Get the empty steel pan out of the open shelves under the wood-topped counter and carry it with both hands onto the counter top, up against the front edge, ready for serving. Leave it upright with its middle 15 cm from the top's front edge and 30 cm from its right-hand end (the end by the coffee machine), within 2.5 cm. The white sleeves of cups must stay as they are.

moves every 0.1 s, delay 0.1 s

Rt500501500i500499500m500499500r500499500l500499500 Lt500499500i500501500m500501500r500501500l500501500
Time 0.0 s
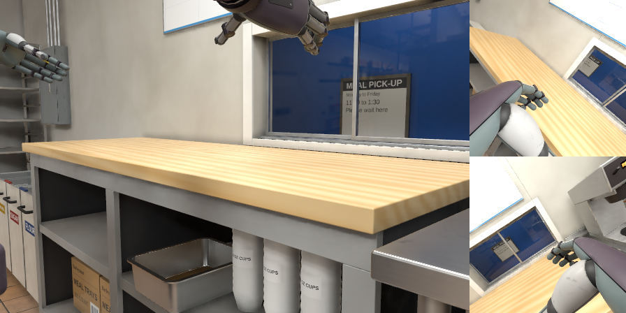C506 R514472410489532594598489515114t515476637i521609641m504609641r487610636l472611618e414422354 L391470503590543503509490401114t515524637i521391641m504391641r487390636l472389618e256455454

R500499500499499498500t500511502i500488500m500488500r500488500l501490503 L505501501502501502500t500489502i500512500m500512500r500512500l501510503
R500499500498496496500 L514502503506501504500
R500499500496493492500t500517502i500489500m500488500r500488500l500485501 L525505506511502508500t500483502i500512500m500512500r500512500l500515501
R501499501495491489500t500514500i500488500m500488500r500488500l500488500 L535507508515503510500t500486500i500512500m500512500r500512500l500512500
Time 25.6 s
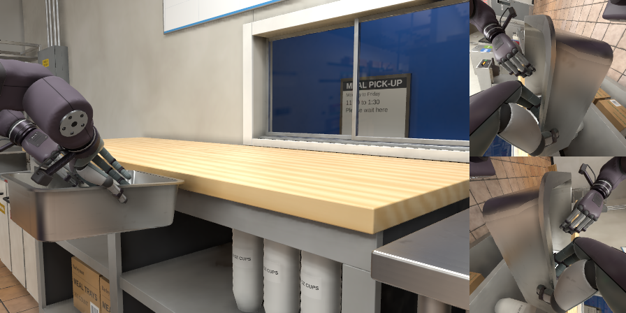C506 R446540446551572547433500574000t516536639i519548640m504547640r488546636l473546621e382497332 L407540490552572546434500575000t516464639i521453641m505453640r488454636l473454621e284496442

R500470500e498471500 L500470500e500471499
R500470500e499471500 L500470500e500471499
R500470500e498471500 L500470500e500471499
R499470500e498471500 L499470499e500471499
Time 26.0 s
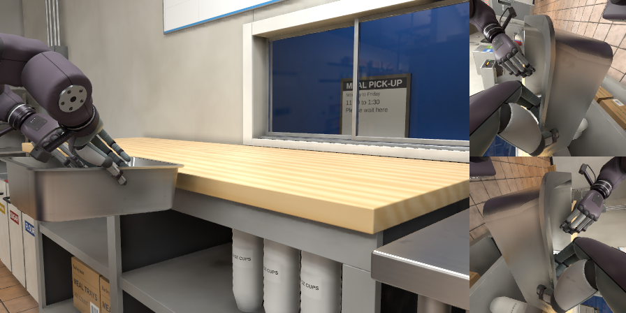C506 R446531447551572547433500574000t516536639i519548640m504547640r488546636l473546621e382488332 L407531490552572546434500575000t516464639i521453641m505453640r488454636l473454621e284487442

R499470500e498471500 L499470499e500471499
R499470499e498471500 L499470499e500471499
R500470500e499471500 L500470500e501471499
R500471500e499471500 L500470500e501471499
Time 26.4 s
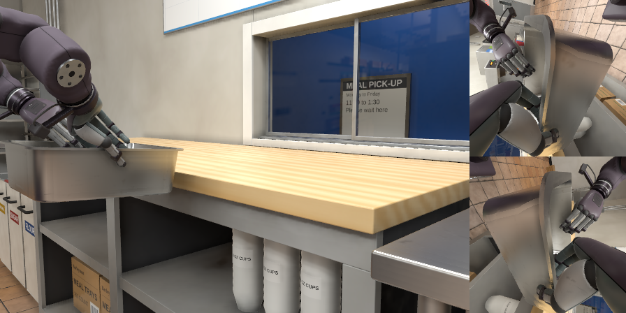C506 R446522446551572547433500574000t516536639i519548640m504547640r488546636l473546621e382479332 L407522490552572546434500575000t516465639i521453641m505453640r488454636l473454621e284478442

R500471500e499471500 L500471500t498467485i498518490m500506496e501471499
R500473500e498471500 L500473500e500471499
R500477500e499472500 L500477499e500472499
R500483500e499478500 L500483499e500478499
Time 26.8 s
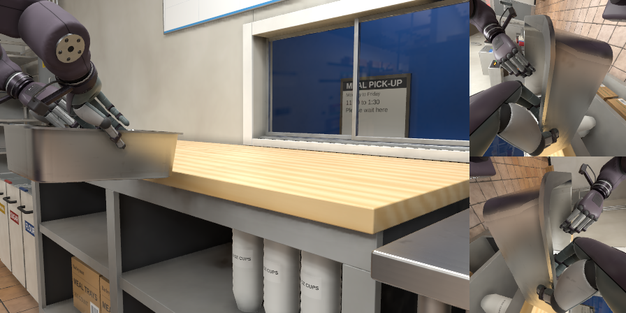C506 R446514446551572547433500574000t516536639i519548640m504547640r488546636l473546621e382470332 L407514490552572546434500575000t515464639i520452641m504453639r488454636l473454621e284469442

Re499487500
Rt499532486
R499497500 L499496500
L499497500500499500500
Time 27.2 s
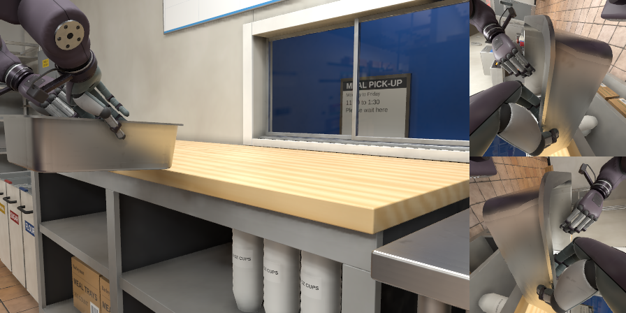C506 R446511446551572547433500574000t516536639i519548640m504547640r488546636l473546621e382467332 L407511490552572546434500575000t515464639i520453641m504453639r488454636l473454621e284466442

hold
hold
R503496500502501497500 L503496500502499498500
R508494502504501495500 L508494502504499496500
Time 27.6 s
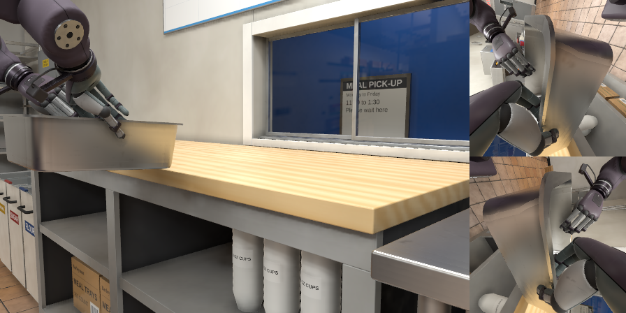C506 R446511447551572547433500574000t515536639i519548640m504547640r488546636l473546621e382467332 L407511490552572546433500574000t515464639i520452641m504453639r488454636l473454621e284466442

R522492507504501494500 L523492507505499495500
R538490512503501496500 L538490512504500496500
R554491516 L554490516
R564492519501501499500 L564492518
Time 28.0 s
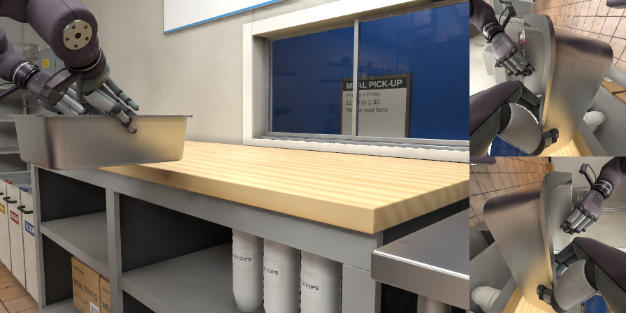C506 R455508450555567550433500574000t515536639i519548640m504547640r488546636l473546621e388464334 L417508493555567549433500575000t515464639i520452641m504452639r488454636l473454621e290463448

R569494518 L569493518
R571494518 L571494518
R571495516 L572495516
R572496514 L572496514
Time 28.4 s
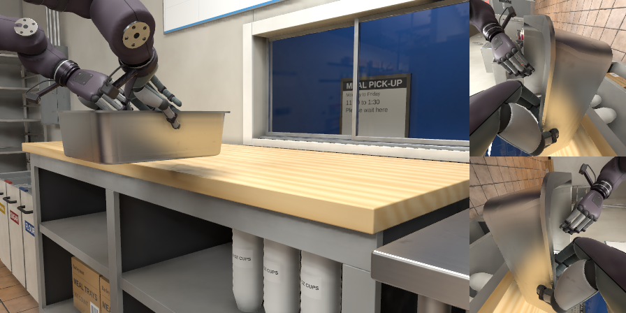C506 R477506456555567550433500574000t515536639i519548640m504547640r488546636l473546621e404460346 L438506499555568549433499575000t515464639i520452641m504452639r488454636l473454621e307458463

R572497512 L572496512
R573497510 L573496509
R573498507 L573496507
R573498503 L573497503
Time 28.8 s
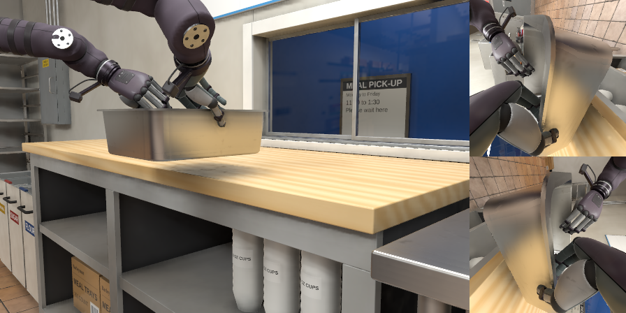C506 R500506460555567550433500574000t515536639i519548640m504547640r488546636l473546621e419459359 L461506503555568549434500575000t515464639i520452641m504452639r488454636l473454621e326460480

R573499499 L573498499
R573499496 L573499496
R573500493 L573500492
R572501490 L572502490
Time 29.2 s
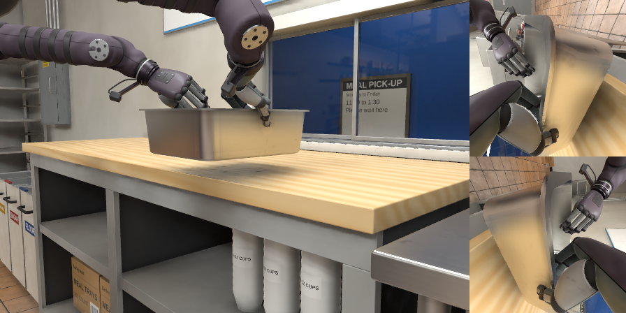C506 R523506460555567550433500574000t515536639i519548640m504547641r488546636l473546621e434464371 L485506503555568549434500575000t515464639i520452641m504452639r488454636l473454621e347465488

R568504489 L568504488
R562507488 L562507488
R549512490 L549512490
R535516493 L536516492
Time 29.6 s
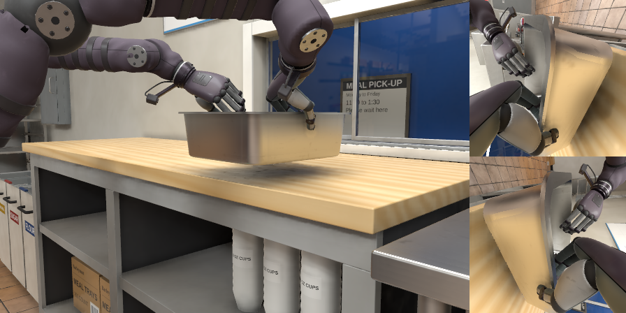C506 R544509456555567550433500574000t515536639i519548640m504547641r488546636l473546621e449474380 L505509499555568549434500575000t515464639i520452641m504452639r488454636l473454621e367473488

R520519496t498531486i499481490m501493497 L520519495
R509519498 L509518497
R502518499 L502518499t498468485i499517491m500506497r501507496
R500517499t497524490i494485492m500496498r501497498 L500516500t498475490i499513494m500505498r501505497
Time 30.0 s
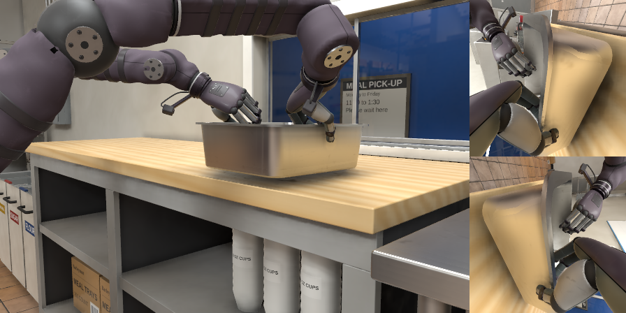C506 R550515455555567550433499574000t517535639i527547640m504547641r488545635l473546621e453477382 L511515498555567549433500575000t515464639i521452641m504452639r488454636l473454621e372476487

R499511500t498509497i496495497m500499499r500499500 Lt499491497i499505498m500502499r500502499
R499505500499500499500t499500500i498502500m500502500r500502500l500501500 Lt500501500i499499500m500499500r500499500l500499500
Rt500497500i500504500m500504500r500503500l500504500 Lt500503500i499497500m500497500r500497500l500496500
R499501500t500496500i500505500m500505500r500505500l500506500 L498500500t500505500i500495500m500495500r501495500l500494500
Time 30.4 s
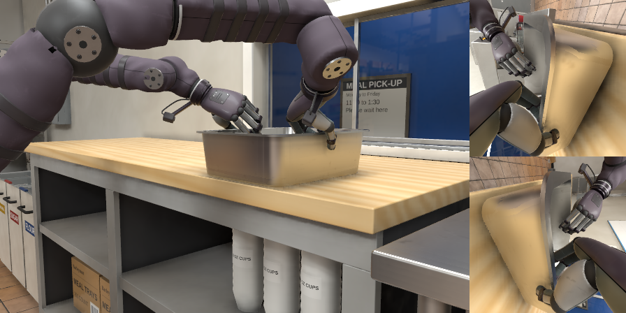C506 R550518455555567550433500574001t516533639i524550640m504549641r488547636l473547621e453477381 L511518498555567550433500575001t516467640i521450641m504451639r487452636l473453621e372476487

R499500500t500483500i500516500m500515500r500513499l500519500 Lt499517499i500483500m500484500r500481500l500481500
Rt499477500i499523500m500520500r500525500l500524500 Lt500524499i500480499m500480500r500476500l500476500
Rt499482500m500518500 Lt500518500i500481500m500484501r500481500
Ri497510500m500511500r500513501 Li500490500m500490501r500490500l500490500
